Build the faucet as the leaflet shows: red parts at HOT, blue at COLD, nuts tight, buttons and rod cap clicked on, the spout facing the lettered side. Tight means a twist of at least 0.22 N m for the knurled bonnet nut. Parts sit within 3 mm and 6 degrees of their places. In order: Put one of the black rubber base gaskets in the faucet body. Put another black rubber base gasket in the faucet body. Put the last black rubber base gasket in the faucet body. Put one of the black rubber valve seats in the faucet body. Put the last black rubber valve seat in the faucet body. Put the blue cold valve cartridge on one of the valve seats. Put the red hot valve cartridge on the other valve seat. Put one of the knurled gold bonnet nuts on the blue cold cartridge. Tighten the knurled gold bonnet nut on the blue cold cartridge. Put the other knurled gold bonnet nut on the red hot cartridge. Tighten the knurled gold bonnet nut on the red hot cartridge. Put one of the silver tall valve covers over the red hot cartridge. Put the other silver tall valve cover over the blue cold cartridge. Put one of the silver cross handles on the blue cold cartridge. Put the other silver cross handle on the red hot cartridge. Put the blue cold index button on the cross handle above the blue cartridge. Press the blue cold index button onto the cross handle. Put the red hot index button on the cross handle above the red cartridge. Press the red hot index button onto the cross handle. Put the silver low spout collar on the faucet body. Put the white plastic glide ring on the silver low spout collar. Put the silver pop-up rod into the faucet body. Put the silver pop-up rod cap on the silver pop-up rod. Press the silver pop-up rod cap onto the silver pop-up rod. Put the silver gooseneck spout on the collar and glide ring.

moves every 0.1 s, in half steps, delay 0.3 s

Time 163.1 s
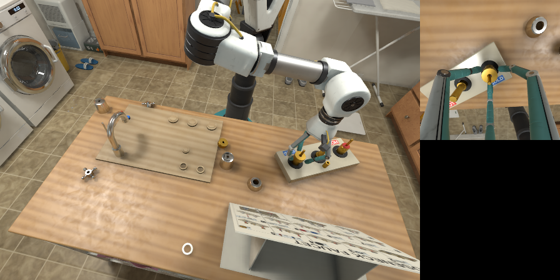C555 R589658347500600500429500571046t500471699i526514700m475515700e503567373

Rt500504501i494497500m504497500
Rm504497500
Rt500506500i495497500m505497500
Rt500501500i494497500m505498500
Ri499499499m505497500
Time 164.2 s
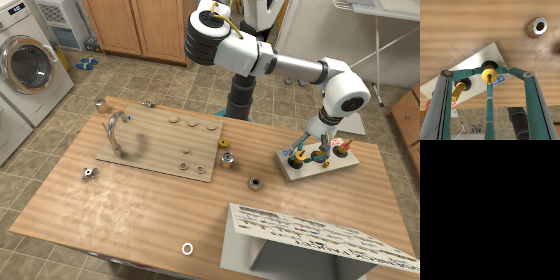C555 R589658347500600500429500570033t500476699i519512699m481511700e503567373

R499496504499624502500t500522493i472485489m524484490
R499496504499642502500t500520494i474486490m522485491
R499498504499650502500t500522493i472485489m524484490e497506501
R499498504500652500500t500524492i469483487m528483488
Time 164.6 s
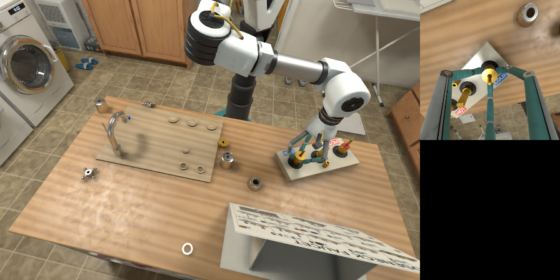C555 R589658347500600500456500590033t500476699i520511699m482512699e503567373

R499498504500654500500t500527491i466481485m531481486
R499498504500654500500t500528490i465480484m533480484
R499496504499654502500e499510502
R499496504499654502500
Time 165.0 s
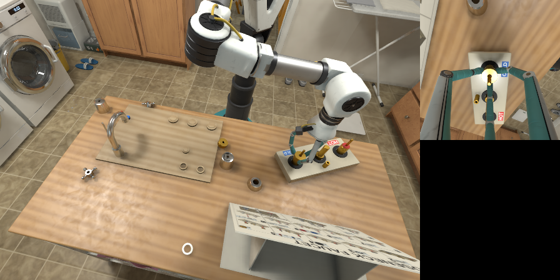C555 R589658347500600500535500594032t500476699i519511699m481511699e503568374

R498496506499654502500e497504501
R498496506500654500500
R498496506500654500500
R498496506500654500500t500526491i466477484e495508502
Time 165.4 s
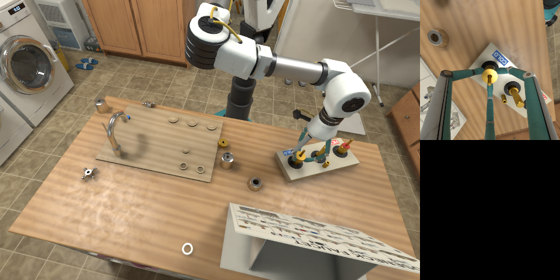C555 R589658347500600500594500535032t500477699i519512699m481511699e503570374

R498496506499654502500
R500496506499654502500
R500496506499654502500
R500496506500654500500e499510502
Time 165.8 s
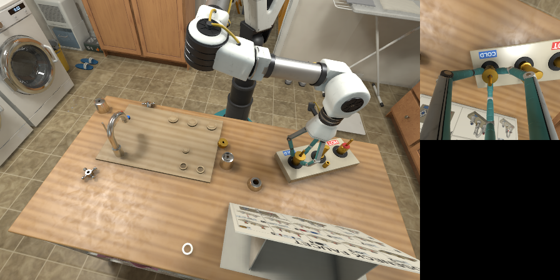C555 R589658347500600500588500453032t500478698i519512699m481512699e502571374

R500496506500654500500
R500496506500654500500
R500496506500650500500i464480483m532477484e499510502
R500496506500634500500
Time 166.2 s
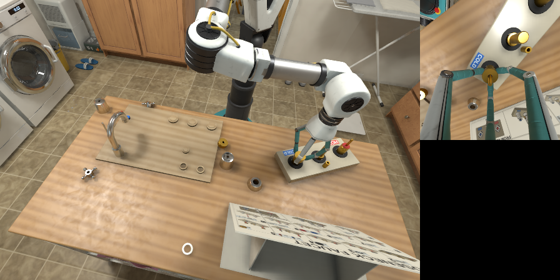C555 R589658347500600500523500403032t500478698i520511700m482512699e502573374

R502496505500612500500i461483483m528475485
R503496503500586500500i459486483m525472485
R503496503500564500500i457489483m523470485
R503496503500546500500i456491483m522468485
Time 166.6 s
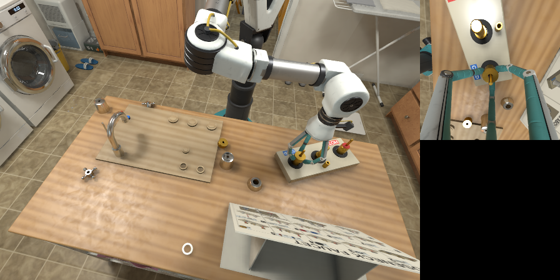C555 R589658347500600500446500416032t500478698i523507699m487516698e502574375

R501496503500532500500i456492483m521466485
R501496503500520500500i455493483m520465485
Ri455494483m520464485
Rt501526492i454495483m520463485
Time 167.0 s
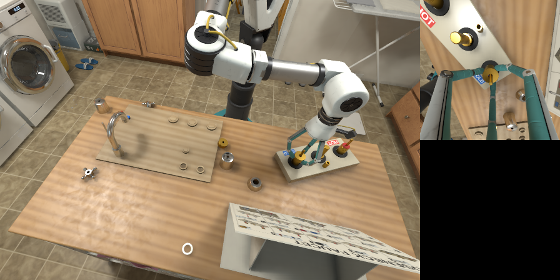C555 R589658347500600500421500439032t500478698i524506699m487517698e502575375

Rt501526492i454496483m519462485
Rt501526491i453497482m519461484
hold
Rt501513496i477494493m513482493
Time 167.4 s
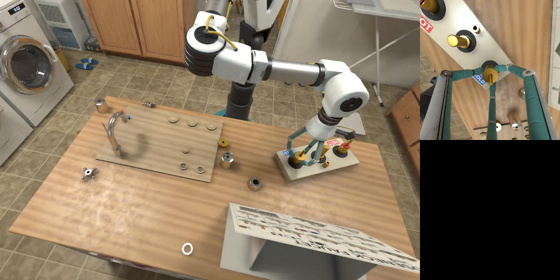C555 R589658347500600500418500443032t500477698i523506699m487516698e502576375

R500494504t500501500i500499500m501501500
R501492503t500499500i501500500m500501500
R501488503t500498500i501502500m499501500
Rt500498500i500502500m498500500
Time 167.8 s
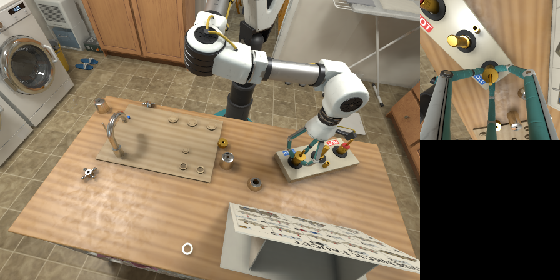C555 R589658347500600500418500443033t500477698i524506699m486516698e502576375

R501490503t500498500i501502500m498500500
Rt500492500i506506500m489502500
Ri504507500m489500501
Rt500495501i502507500
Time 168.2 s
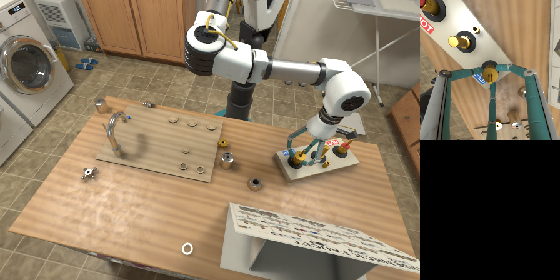C555 R589657347500600500417500444039t500474699i526508700m484518699e502575375

Rm496498501
Rm498499500
hold
R499492504t500501500i499500500m500499500
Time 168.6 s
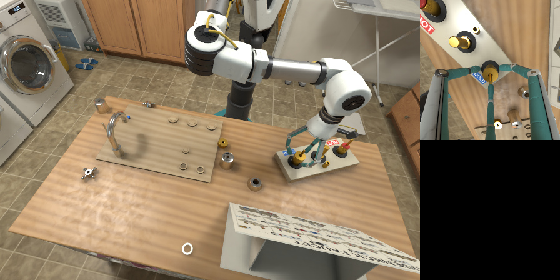C555 R589657347500600500417500444053t500467699i529515700m473518700e502575375

R494474504501498503500e494482498
R484456509500494504500
R454456519502488507500
R424472531505480510500
R393492538506476513500
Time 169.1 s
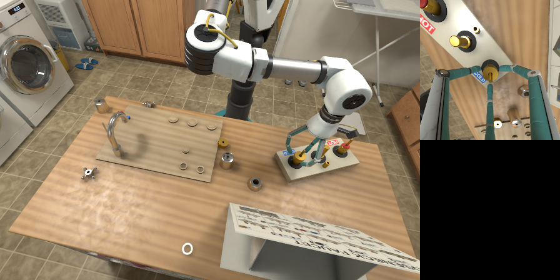C555 R589655347500600500417500444052t500468700i529516700m472517700e502575375

R380508544508472514500
R375518546509470516500
R377522547509468516500
R377522547509468516500
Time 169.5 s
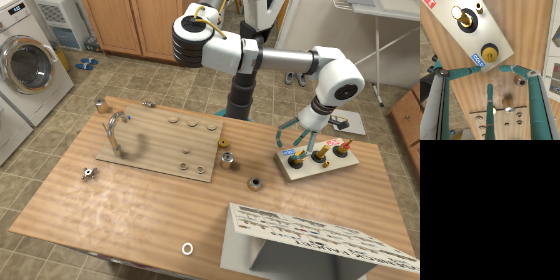C555 R576651352494600502423497436052t500468700i528516700m472516700e494571376

R377524547509470516500
R377524547508470518500e422486541
R377522547508470518500
R380522544507470516500
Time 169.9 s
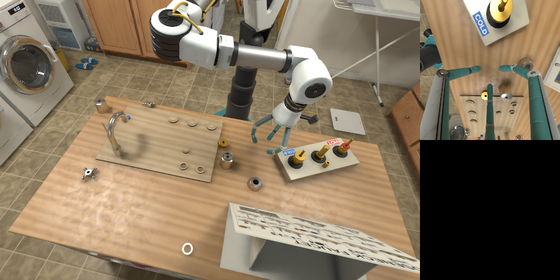C555 R556655359486599504436494423052t500468700i528516700m472516700e481570382

R389522543507472516500
R417528532505480510500
R446532522503486508500
R477526510
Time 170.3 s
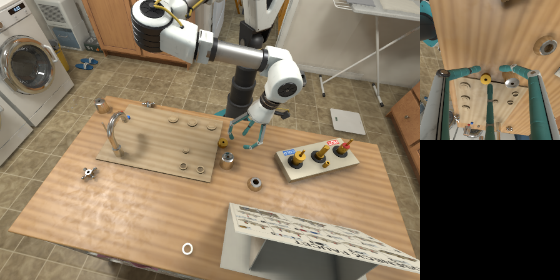C555 R535659366476597505450493413052t500468700i528516700m472516700e469568388

hold
R499504504
hold
hold
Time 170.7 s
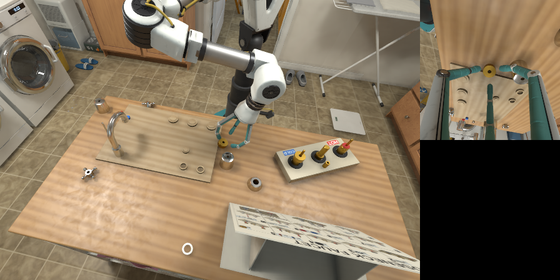C555 R526663369472596505458493410052t500468700i528516700m472516700e463568393

R492510505
R484524507499500497500
R478534507
R478538507498500495500
R485534505
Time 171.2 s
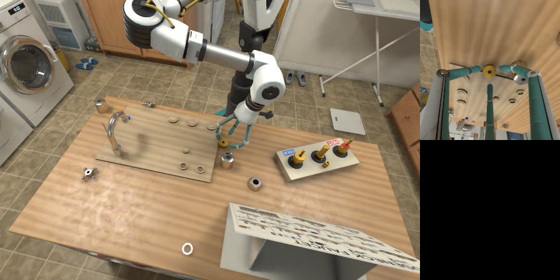C555 R526664369472596505458492410052t500468700i528516700m472516700e463569393

R490528505
R494518504
hold
hold
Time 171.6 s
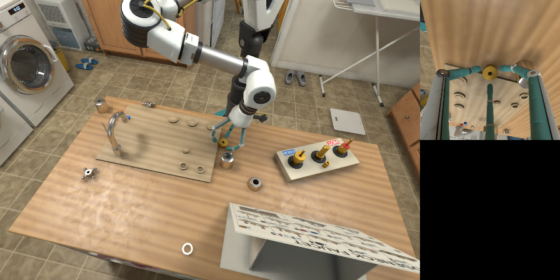C555 R522670370474596505458493410052t500468700i528516700m472516700e460569395

hold
Rt500506500i495498500m505497500
hold
Rt500506500m505497500
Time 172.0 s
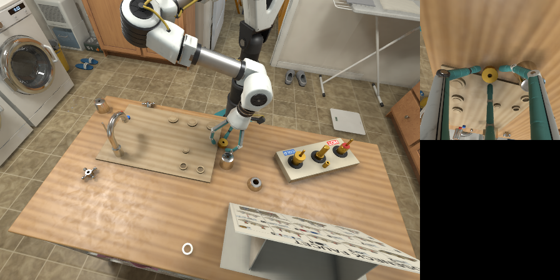C555 R522672370474597504458492410052t500468700i528516700m472516700e460570396

Rt500506500i496497500m505497500
Rt500506500i496497500m505497500
Rt500500499i500499500m505497500
R501496503m505497500
